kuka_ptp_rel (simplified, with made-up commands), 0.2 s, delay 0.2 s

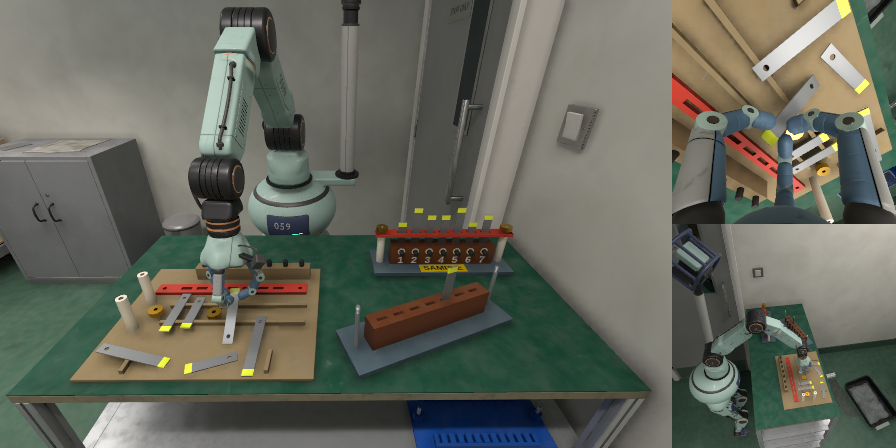R joints 5 36 97 1 34 60, 555 -49 60, 13 -1 -99, 41 -91 7, 17, tips 0 -19 133, 10 6 130, -16 11 133. Torso joints 313. Base. Camera 1040 156 493, -88 1 -47, 1 100 0

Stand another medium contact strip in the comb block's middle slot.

PTP_REL {A1 0.02, A2 0.74, A3 -3.49, A4 -0.03, A5 2.74, A6 0.02}
GRIP(2.4)
